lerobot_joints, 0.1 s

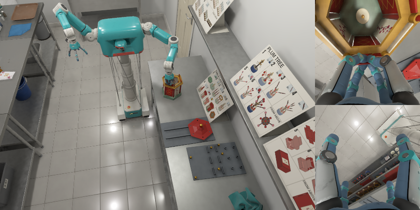R joints 12 144 0 118 -35 78 109, 293 -385 1283, 0 0 -100, 0 100 0, 126, tips 0 -73 123, 72 0 123, 0 72 123, -72 0 123. L joints 75 57 -69 69 -97 86 131, 581 380 1067, 8 10 -99, -24 97 7, 1, tips 0 7 123, 7 0 122, 0 -7 123, -8 0 122. Torso joints 560. Base. Camera 1787 41 2451, -58 11 -81, 18 98 0
{"right_j1.pos": 11.7, "right_j2.pos": 144.4, "right_j3.pos": -0.2, "right_j4.pos": 117.7, "right_j5.pos": -35.4, "right_j6.pos": 78.1, "right_j7.pos": 109.2, "right_grip.pos": 100, "right_thumb_x.pos": 0.0, "right_thumb_y.pos": -72.6, "right_thumb_z.pos": 123.2, "right_index_x.pos": 72.4, "right_index_y.pos": 0.0, "right_index_z.pos": 123.3, "right_middle_x.pos": 0.0, "right_middle_y.pos": 72.4, "right_middle_z.pos": 123.3, "right_ring_x.pos": -72.4, "right_ring_y.pos": 0.0, "right_ring_z.pos": 123.3, "left_j1.pos": 74.8, "left_j2.pos": 56.6, "left_j3.pos": -68.8, "left_j4.pos": 68.8, "left_j5.pos": -97.0, "left_j6.pos": 86.4, "left_j7.pos": 131.2, "left_grip.pos": 0, "left_thumb_x.pos": 0.0, "left_thumb_y.pos": 6.5, "left_thumb_z.pos": 122.6, "left_index_x.pos": 7.3, "left_index_y.pos": 0.0, "left_index_z.pos": 122.3, "left_middle_x.pos": 0.0, "left_middle_y.pos": -7.4, "left_middle_z.pos": 123.0, "left_ring_x.pos": -7.8, "left_ring_y.pos": 0.0, "left_ring_z.pos": 122.3, "t1.pos": 559.8, "forward.pos": 0.0, "left.pos": 0.0, "turn_left.pos": 0.0}

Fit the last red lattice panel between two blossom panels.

{"right_j1.pos": 11.7, "right_j2.pos": 144.4, "right_j3.pos": -0.3, "right_j4.pos": 117.8, "right_j5.pos": -35.4, "right_j6.pos": 78.1, "right_j7.pos": 109.2, "right_grip.pos": 100, "right_thumb_x.pos": 0.0, "right_thumb_y.pos": -72.5, "right_thumb_z.pos": 123.2, "right_index_x.pos": 72.3, "right_index_y.pos": 0.0, "right_index_z.pos": 123.3, "right_middle_x.pos": 0.0, "right_middle_y.pos": 72.3, "right_middle_z.pos": 123.3, "right_ring_x.pos": -72.3, "right_ring_y.pos": 0.0, "right_ring_z.pos": 123.3, "left_j1.pos": 74.4, "left_j2.pos": 56.5, "left_j3.pos": -68.9, "left_j4.pos": 69.0, "left_j5.pos": -97.1, "left_j6.pos": 86.0, "left_j7.pos": 131.4, "left_grip.pos": 0, "left_thumb_x.pos": 0.0, "left_thumb_y.pos": -15.0, "left_thumb_z.pos": 107.0, "left_index_x.pos": -24.2, "left_index_y.pos": 0.0, "left_index_z.pos": 92.8, "left_middle_x.pos": -0.5, "left_middle_y.pos": 24.1, "left_middle_z.pos": 97.4, "left_ring_x.pos": 22.1, "left_ring_y.pos": 0.0, "left_ring_z.pos": 96.8, "t1.pos": 559.8, "forward.pos": 0.0, "left.pos": 0.0, "turn_left.pos": 0.0}
